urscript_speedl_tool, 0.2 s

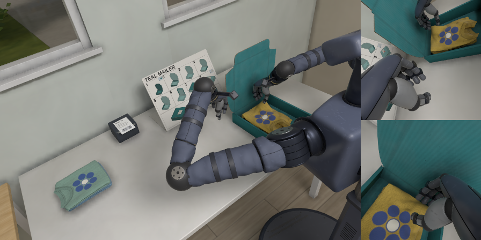R 285 780 1036, 1 100 -1, -57 1 82, 26, tips 15 26 124, 21 68 125, 4 67 125, -12 68 122, -27 70 109. L 73 691 849, 0 100 0, -46 0 -89, 26, tips 15 -26 125, 21 -68 125, 4 -68 125, -13 -67 122, -27 -69 109. Base. Camera 902, -9 63 77, 99 14 0

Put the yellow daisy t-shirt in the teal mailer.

speedl(in_tool([-0.001, -0.017, -0.046, -0.04, -0.01, 0.00]), a=5) # right
rq_move(184) # right
set_thumb([0.000, 0.000, 0.000]) # right
set_index([0.000, 0.000, 0.000]) # right
set_middle([0.000, 0.000, 0.000]) # right
set_ring([0.000, 0.000, 0.000]) # right
set_little([0.000, 0.000, 0.000]) # right
speedl(in_tool([0.000, 0.000, 0.000, 0.00, 0.00, 0.00]), a=5) # left
rq_move(186) # left
set_thumb([0.000, 0.000, 0.000]) # left
set_index([0.000, 0.000, 0.000]) # left
set_middle([0.000, 0.000, 0.000]) # left
set_ring([0.000, 0.000, 0.000]) # left
set_little([0.000, 0.000, 0.000]) # left
set_base([0.000, 0.000, 0.00])
